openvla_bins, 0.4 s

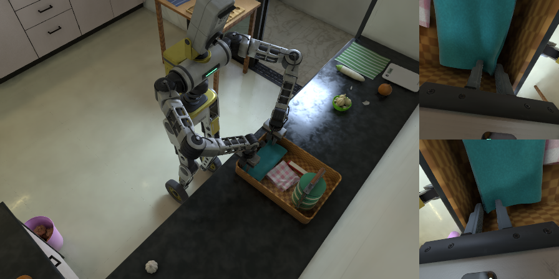R 173 134 1566, -2 59 81, 74 56 -38, 24. L 318 7 1661, -2 58 82, -74 -56 38, 24. Base. Camera 1386, 2 -58 -81

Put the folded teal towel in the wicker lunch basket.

131 112 101 128 128 128 57 131 111 103 128 128 128 57 128 128 128
